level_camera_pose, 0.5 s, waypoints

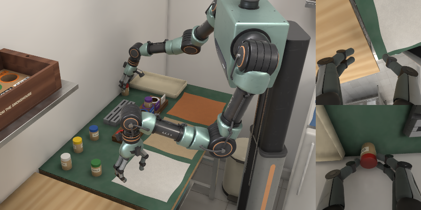R -162 1041 1838, -30 95 13, -42 0 -91, 36, tips 0 -27 146, 12 26 147, -12 25 147. L -75 927 1006, 0 100 0, 77 0 63, 66, tips 0 42 146, 12 -41 146, -12 -41 146. Base. Camera 1106, 1 54 84, 100 -2 0
R460760709470595513458500409036t500500500i500500500m500500500 L481732501500600500577500563066t500500500i500500500m500500500 B500500500

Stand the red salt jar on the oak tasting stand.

R460759709470595513458500409017t500519494i500485496m500485496 Lt500501500
